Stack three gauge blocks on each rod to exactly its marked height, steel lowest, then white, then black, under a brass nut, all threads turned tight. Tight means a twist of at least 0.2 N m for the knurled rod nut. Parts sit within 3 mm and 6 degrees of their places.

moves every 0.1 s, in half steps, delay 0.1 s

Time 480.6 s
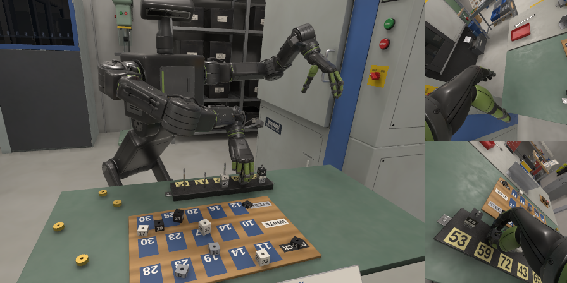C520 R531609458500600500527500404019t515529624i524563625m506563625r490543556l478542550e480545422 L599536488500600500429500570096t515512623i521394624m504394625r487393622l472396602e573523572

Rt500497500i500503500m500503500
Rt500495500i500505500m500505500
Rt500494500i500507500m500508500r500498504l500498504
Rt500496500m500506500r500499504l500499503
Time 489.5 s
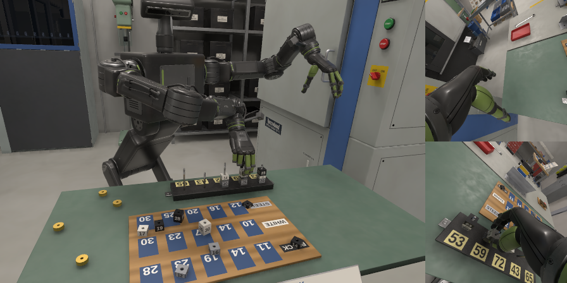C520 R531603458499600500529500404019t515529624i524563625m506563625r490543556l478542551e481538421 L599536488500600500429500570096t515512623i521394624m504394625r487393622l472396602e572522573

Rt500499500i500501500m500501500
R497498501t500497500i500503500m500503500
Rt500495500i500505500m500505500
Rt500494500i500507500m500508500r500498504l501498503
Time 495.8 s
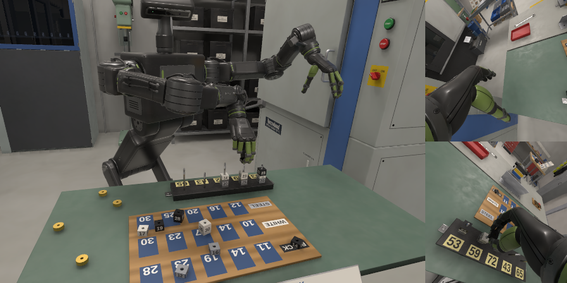C520 R531590458500600500526500403019t515528624i523563626m506562625r490543556l478542551e482530420 L599536488500600500429500570096t515512623i521394624m504394625r487393622l472396602e573522572

Ri500494498m499494497
R498504499500494500500
R499510497500488500500t501513496e497492496
R499514497500490500500t501514496m500493497e500492500
R498514499t501516495i499493497m500492497
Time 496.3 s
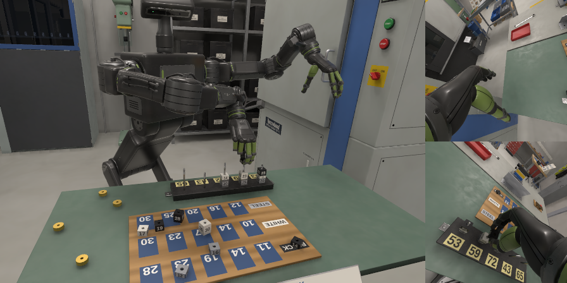C520 R531592458500600500530500405019t514528624i524563625m506562625r490543556l478542551e481529420 L599536488500600500429500570096t515512623i521394624m504394625r487393622l472396602e572522573

R498522499t501517495i498492497
R498530499
R497528501t502519495m500491497
R497518501t502514496i499494498m500493497
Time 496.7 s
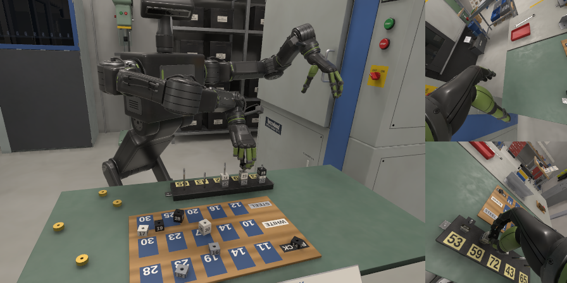C520 R531597457500600500532500405019t514528624i523562625m506562625r490543556l478542551e481531420 L599536488500600500429500570096t515512623i521394624m504394625r487393622l472396602e572522573

Rt501505499i500498499m500498499
R498500499t500499500i500501500m500501500
Rt500497500i500503500m500503500
Rt500495500i500505500m500505500
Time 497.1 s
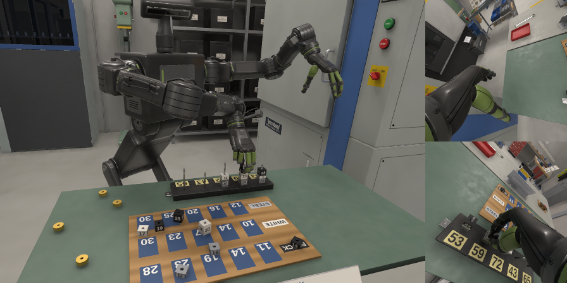C520 R531600457500600500532500405021t514527624i523563625m507563625r490543556l478542551e481533420 L599536488500600500429500570096t515512623i521394624m504394625r487393622l472396602e572522573

Rt501494500i500507500m500508500r500498504l500499504
Rt501496500r500499503l500499503
Rt501499500m500503500r500498507l501498506
Rr500499504l500500503
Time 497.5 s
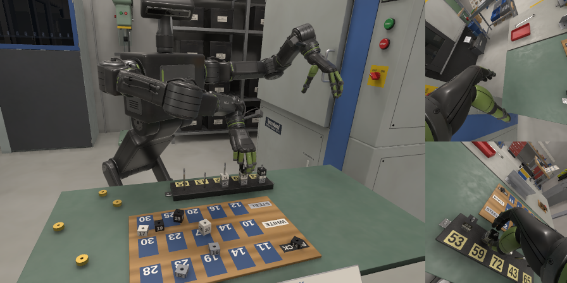C520 R531600457500600500532500405033t514522624i523570625m507571625r490542559l478541553e481533420 L599536488500600500429500570096t515512623i521394624m504394625r487393622l472396602e572522573

Rr500500504l500500503
Rr500500502l500500502
Rr500500502
Rr500500502
Rr500500502l500500501
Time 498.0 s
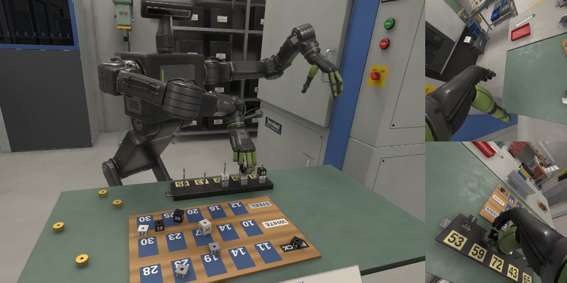C520 R531600457500600500532500405034t515522624i523571625m507571625r490541564l478540558e481533420 L599536488500600500429500570096t515512623i521394624m504394625r487393622l472396602e572522573

Rr500499501
R497494501r500499501
R497482501
R496468498l501499501
R492462489
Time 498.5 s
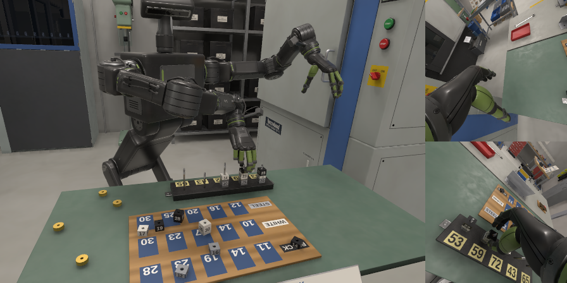C520 R531597457500600500532500405034t515522624i523571625m507571625r490540566l478540559e481532420 L599536488500600500429500570096t515512623i521394624m504394625r487393622l472396602e572522573

R485464477500502500500e488458483
R474476449501508498500e471450468
R464488424501512498500e452466452
R457498410500514500500
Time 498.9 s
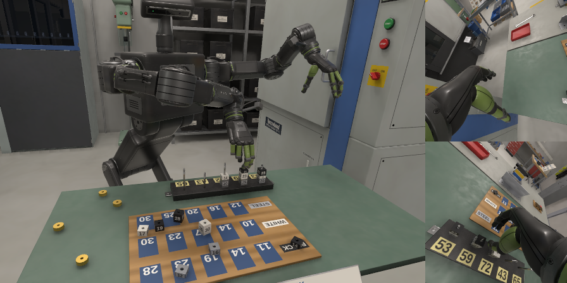C520 R527591449500600500528500404034t515522624i523571625m507571625r490540566l479539560e477524416 L599536488500600500429500570096t515512623i521394624m504394625r487393622l472396602e572522573

R454504406500516500500
R454510408500516500500
R455514409500516500500e435498459
R455514409500516500500
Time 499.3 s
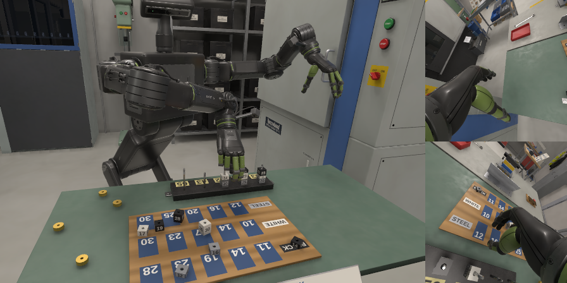C520 R518593429500600500517500401034t515522624i523571625m507571625r490540566l479539560e463524404 L599536488500600500429500570096t515512623i521394624m504394625r487393622l472396602e572522573

R455514409498516499500
R454516408500516500500
R454518406500516500500e435504477
R455518409500516500500e436502480
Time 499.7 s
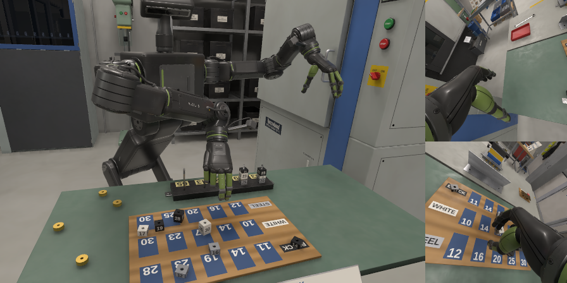C520 R508597409500600501505501400034t515522624i523571625m507571625r490540566l479539560e447524396 L599536488500600500429500570096t515512623i521394624m504394625r487393622l472396602e572522573

R455518409498516499500e439512484
R455518409498516499500e443514485
R455520409500516500500
R457518410500516500500
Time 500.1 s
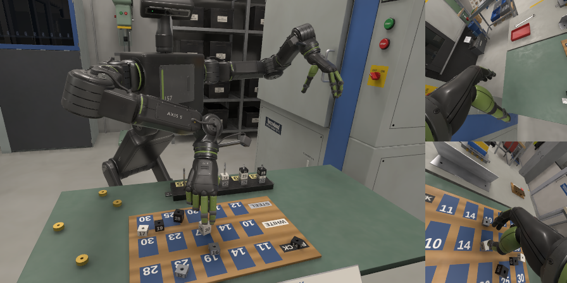C520 R498602386500600500491500400034t515522624i523571625m507571625r490540566l479539560e431527392 L599537488500600500429500570096t515512623i521394624m504394625r487393622l472396602e572522573

R456518412500516500500
R456520412500514500500
R460518418498514499500e474502498
R470512439498512499500
